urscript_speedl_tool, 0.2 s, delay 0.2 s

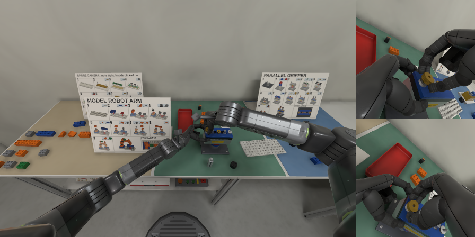R 146 478 402, 1 100 0, -3 1 100, 22, tips 14 26 124, 24 64 125, 6 63 125, -10 40 62, -21 39 55. L 147 517 402, 98 21 -1, -1 0 -100, 53, tips 15 -12 124, 24 -80 125, 6 -80 126, -10 -42 56, -22 -42 51. Base. Head 0 45. Camera 1469, 0 71 71, 100 0 0

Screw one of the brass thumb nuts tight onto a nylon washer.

speedl(in_tool([0.000, 0.004, -0.001, 0.01, -0.02, -1.45]), a=5) # right
rq_move(207) # right
set_thumb([0.001, -0.005, -0.002]) # right
set_index([0.000, 0.000, 0.000]) # right
set_middle([0.000, 0.003, -0.004]) # right
set_ring([0.000, 0.000, 0.000]) # right
set_little([0.000, 0.000, 0.000]) # right
speedl(in_tool([0.000, 0.000, 0.000, 0.00, 0.00, 0.00]), a=5) # left
rq_move(154) # left
set_thumb([0.000, 0.000, 0.000]) # left
set_index([0.000, 0.000, 0.000]) # left
set_middle([0.000, 0.000, 0.000]) # left
set_ring([0.000, 0.000, 0.000]) # left
set_little([0.000, 0.000, 0.000]) # left
set_base([0.000, 0.000, 0.00])
set_head([0.00, 0.00])
